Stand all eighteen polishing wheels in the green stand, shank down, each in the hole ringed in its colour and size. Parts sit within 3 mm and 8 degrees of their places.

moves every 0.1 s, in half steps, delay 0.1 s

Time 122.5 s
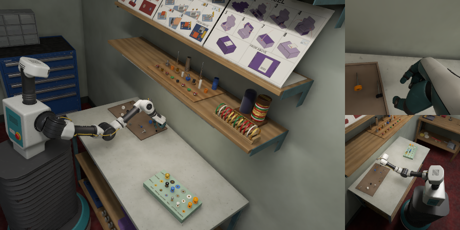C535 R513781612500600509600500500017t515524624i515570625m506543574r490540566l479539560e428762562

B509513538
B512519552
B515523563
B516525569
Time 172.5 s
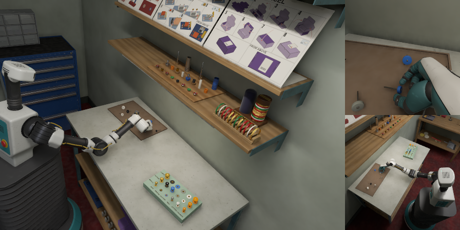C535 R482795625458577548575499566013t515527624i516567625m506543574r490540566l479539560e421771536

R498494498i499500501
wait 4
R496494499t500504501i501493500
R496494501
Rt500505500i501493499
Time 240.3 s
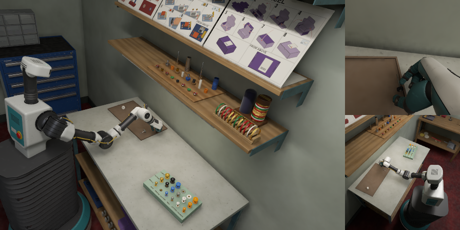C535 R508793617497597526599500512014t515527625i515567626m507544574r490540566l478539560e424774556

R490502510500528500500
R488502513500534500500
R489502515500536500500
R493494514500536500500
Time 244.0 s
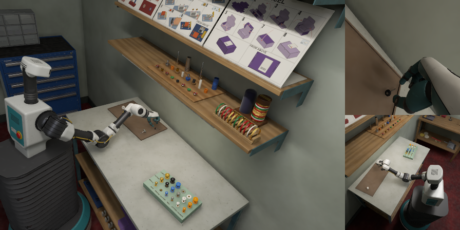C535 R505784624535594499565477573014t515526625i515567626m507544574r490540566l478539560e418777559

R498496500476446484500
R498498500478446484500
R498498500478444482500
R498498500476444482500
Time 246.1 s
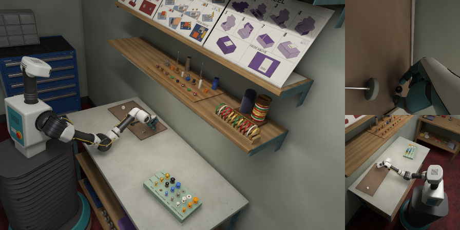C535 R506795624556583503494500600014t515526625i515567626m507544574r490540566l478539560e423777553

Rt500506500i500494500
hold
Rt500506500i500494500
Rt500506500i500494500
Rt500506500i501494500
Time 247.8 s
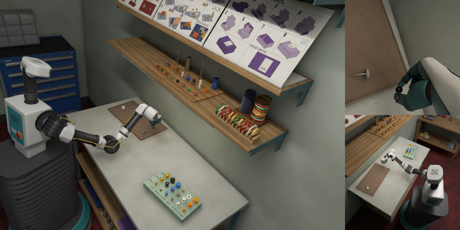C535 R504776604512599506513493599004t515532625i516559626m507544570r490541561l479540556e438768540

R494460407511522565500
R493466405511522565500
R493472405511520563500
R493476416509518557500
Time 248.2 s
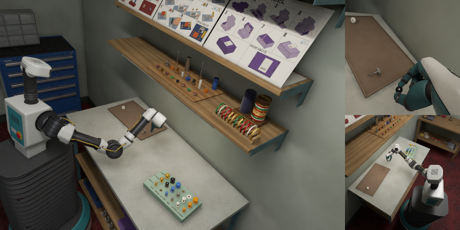C535 R501769584466593515532496595004t515532625i516559626m507544570r490541561l479540556e448758518

R493482434509514545500
R494488458506510529500
hold
hold
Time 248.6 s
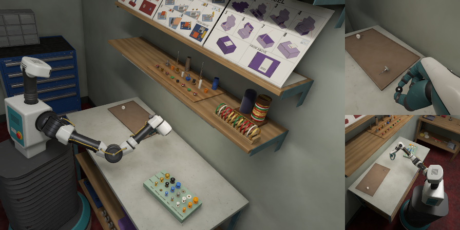C535 R500766575448583522539500592004t515532625i516559626m507544570r490541561l479540556e449755509

hold
R498496498
B500499499
B499495491
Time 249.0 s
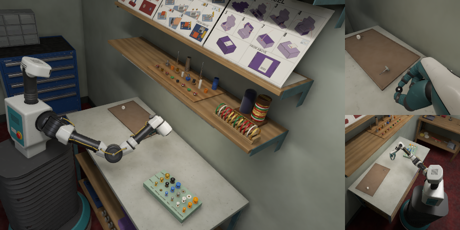C535 R500766575448582522539500592004t515532625i516559626m507544570r490541561l479540556e449754508

B498487477
B496478460
B494470446
B493465437
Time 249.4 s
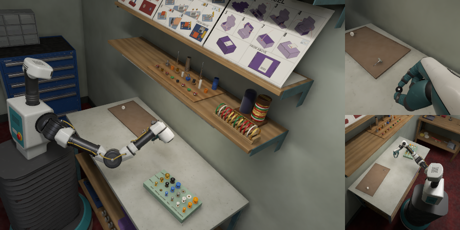C535 R509766550450582527548500587004t515532625i516559626m507544570r490541561l479540556e451754489

B492462431
B492463431
B493465435
B494470444
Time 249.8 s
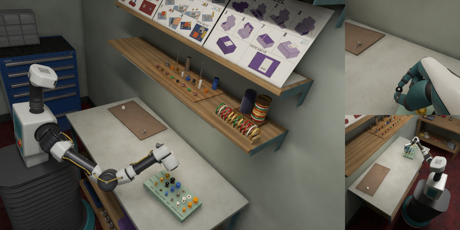C535 R519766501457582537565500576004t515532625i516559626m507544570r490541561l479540556e450754453

B496478459
B497486474
hold
hold
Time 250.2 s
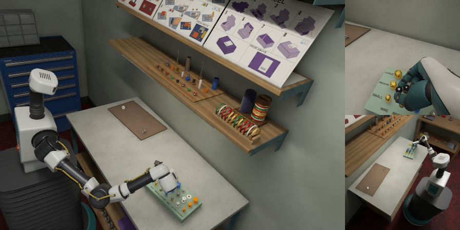C535 R520767480460582541571500570004t515532625i516559626m507544570r490541561l479540556e448754439

hold
hold
hold
hold
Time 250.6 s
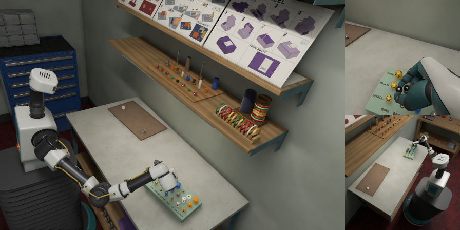C535 R520766481460582540571500570004t515532625i516559626m507544570r490541561l479540556e448754439

hold
hold
hold
hold
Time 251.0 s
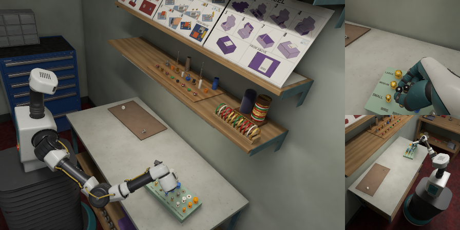C535 R520766481460582540571500570004t515532625i516559626m507544570r490541561l479540556e448754439

hold
R496518501
R496538501
R496554501
R496550501
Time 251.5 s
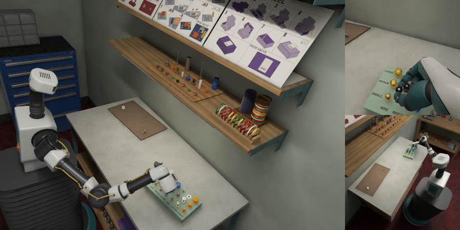C535 R520772481460582540571500570004t515532625i516559626m507544570r490541561l479540556e447757438

R496532501
hold
R496498501
hold
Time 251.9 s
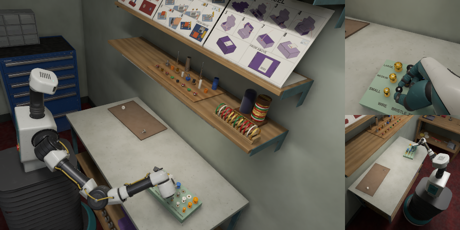C535 R520777481460582540571500570004t515532625i516559626m507544570r490541561l479540556e446758438

hold
R498498500498500500500
R496504501
R496508503
R496508501
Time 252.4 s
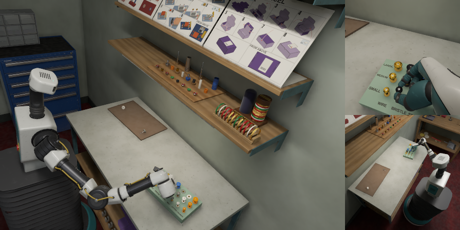C535 R520778481460583540571501570004t515532625i516559626m507544570r490541561l479540556e446758439

R498508500
R500506498
R503502495
R505496493
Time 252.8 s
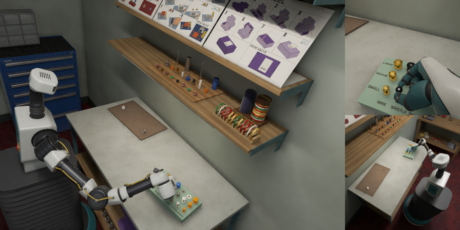C535 R521781481460582540571501570004t515532625i516559626m507544570r490541561l479540556e446759439

R505496493
R501496496500500500500
R498500498
R496504501
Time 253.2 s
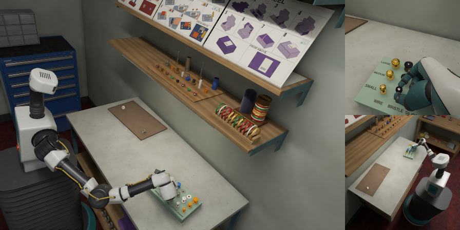C535 R522781480460582540571501570004t515532625i516559626m507544570r490541561l479540556e447758440

R496508501
R496508501
R496508501
R496508501
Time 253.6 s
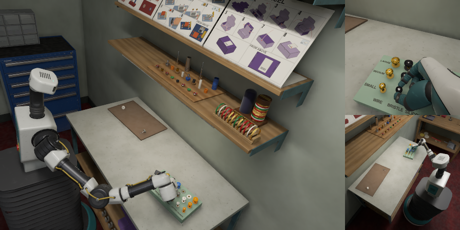C535 R522783480460582540571501570004t515532625i516559626m507544570r490541561l479540556e446759441

R496508501
R496506501
hold
hold
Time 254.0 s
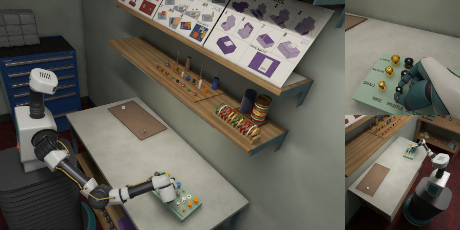C535 R522785480460582540571501570004t515532625i516559626m507544570r490541561l479540556e446760441

hold
Rt500502499i500498499
R496494501t500501500i500499500
Rt500498500i500502500
R496488501t500496500i500504500
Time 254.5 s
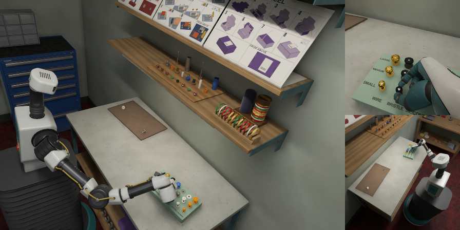C535 R522785480460582540571501570006t515531625i516560626m507544570r490541561l479540556e446760441

R497472505500498498500t500493500i499508500m500500501r500500501l500500501
R498454513499494496500t500496500i499507500m500500502r500500502l500500502
R501452536495478485500t500499500i499504500m500499503l500499502
R502464563493460475500m500500502r500500502l500500502
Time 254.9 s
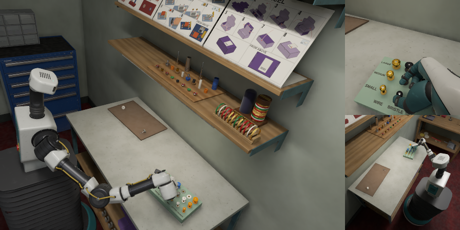C535 R522779482461584537567499574014t515526625i515567626m507544572r490541563l479540557e448758443

R502478581490450469500m499500502l500500502
R502486583489448467500r499500502
R502492581489448467500i500499500m500500501r500499501
R502498579491448467500r500499501
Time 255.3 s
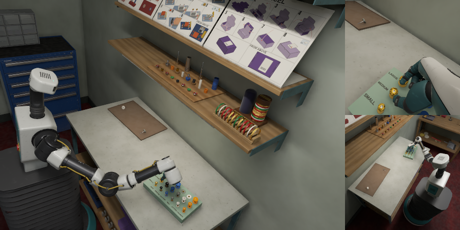C535 R524777497470594519537493593014t515527625i515567626m506544574r490541565l479540559e455755461

R500502582491448467500r500499501
R500506582491450467500
R500508580489450467500
R499512574489452467500
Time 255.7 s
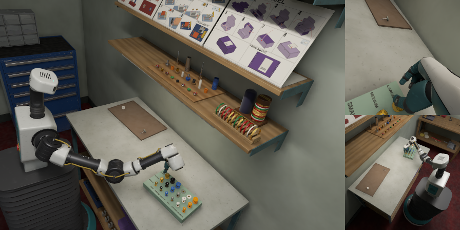C535 R525778510484599507507494600013t515527625i515567626m507544574r490540566l479540559e457752474

R498514560493460473500
R498514541496472480500
R498508521498486490500
hold
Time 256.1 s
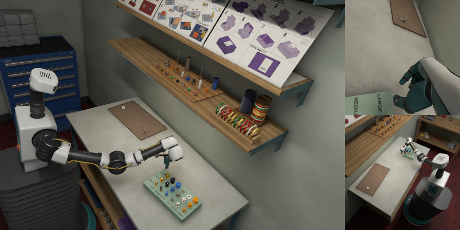C535 R526782521500600500481500598013t515527625i515567626m507544574r490540566l479540559e457749487

hold
hold
B500502504
B501508515
B502517532
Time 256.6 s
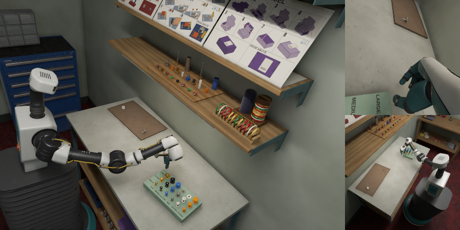C535 R526782523500600501480499598013t515527625i515567626m507544574r490540566l479540559e457749491

B503525548
B504532559
B504536567
B503537569
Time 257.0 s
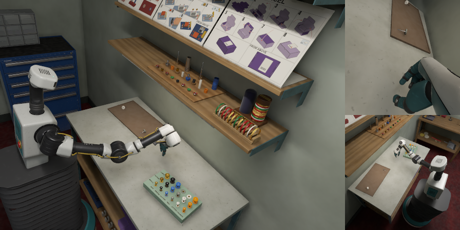C535 R517782560500600501466499594013t515527625i515567626m507544574r490540566l479540559e452749521

B503536567
B503533562
B503526551
B502519536
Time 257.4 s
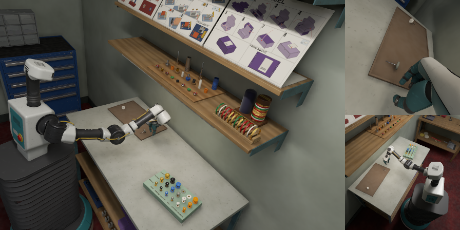C535 R499782600500600500450500587013t515527625i515567626m507544574r490540566l479540559e445749546

B501510519
hold
hold
hold
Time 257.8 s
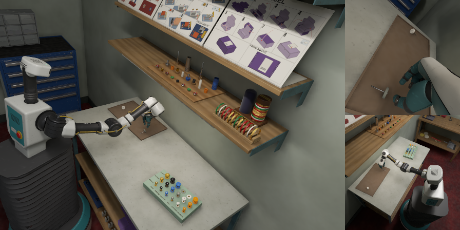C535 R490782615500600500444500583013t515527625i515567626m507544574r490540566l479540559e440749557

hold
hold
hold
hold
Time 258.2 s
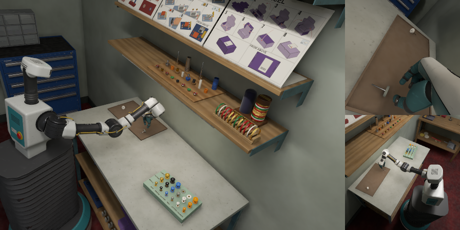C535 R490782615500600500444500583013t515527625i515567626m507544574r490540566l479540559e440749557

hold
R490514492t500494500i500506500
R483532487500502500500
R483546487
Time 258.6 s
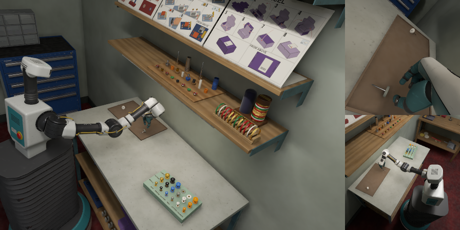C535 R490783614500600501444500583015t515526625i515568626m507544574r490540566l479540559e439750557

R488544490500502500500
R493534495500502500500
R493522497
hold
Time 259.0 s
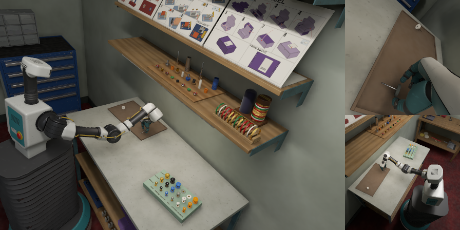C535 R488792612500600500446500584022t515521625i515572626m507544574r490540566l479540559e438759553

R496500499
hold
hold
Rt500506500i500493500
hold
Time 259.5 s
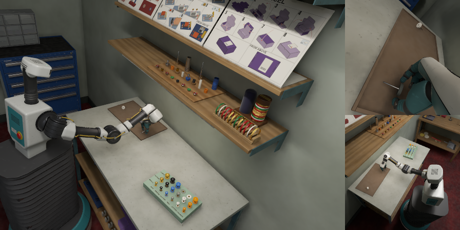C535 R488793612500600500446500584022t515521625i515572626m507544574r490540566l479540559e438759553

Rt500506500i500493500
Rt500505500i500493500
Rt500501499i500496499
Rt500505499i501493498m500500498r500500498l500500499
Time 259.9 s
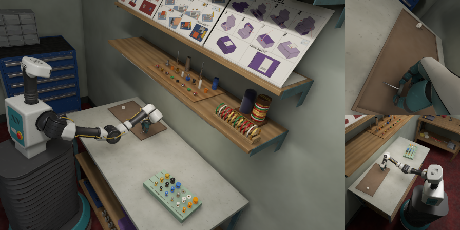C535 R488793612500600500446500584013t515526625i515565626m507544574r490540566l479540559e438759553

R496492499m500500497r500500497l500500497
R499474494498502498500t501508499m500500497r500500497
R505450487498506498500m500500497r500500497l501500498
R524430458491520496500t501506499m500500497l501501498
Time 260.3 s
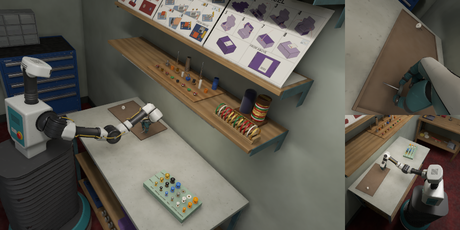C535 R489789611500600499447501585011t515528625i515564626m507544571r490540563l478540557e438758553

R543424428485536495500
R558432403480548492500t500505499i501494499m500500498r500501498l500500498
R564444391480552490500
R563458385477552488500
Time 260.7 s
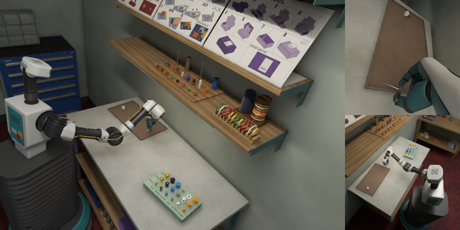C535 R499777594503599487474513596010t515528625i516563626m507544568r490541560l479540554e443757544

R562464383479552488500
R560470382479552486500
R559474378480552484500
R557478376480550482500
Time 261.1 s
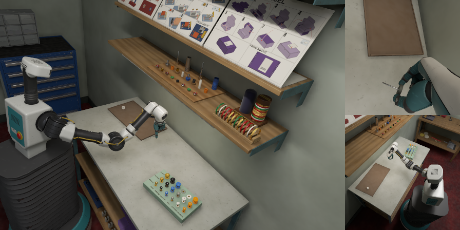C535 R511771574505596474505526596010t515528625i516562626m507544568r490541560l478540554e447756535

R555480377480550482500
R553482377482548479500
R552486375481548477500
R552488373483546477500
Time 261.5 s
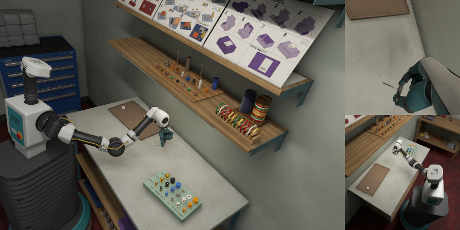C535 R524768546506591459544535583010t515528625i516562626m507544568r490541560l478540554e450755519

R550490374483546475500
R550492372482544473500
R548496372484544471500
R546498374483542469500
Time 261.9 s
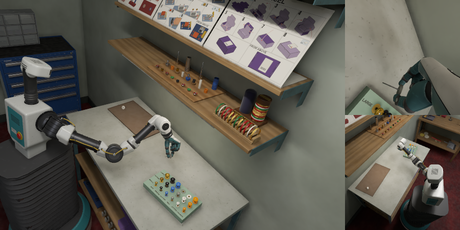C535 R534767520506585447573533561010t515528625i516562626m507544568r490541560l478540554e450754505

R546502372483542467500
R546506374483540465500
R548514372482538463500
R546526376484536460500
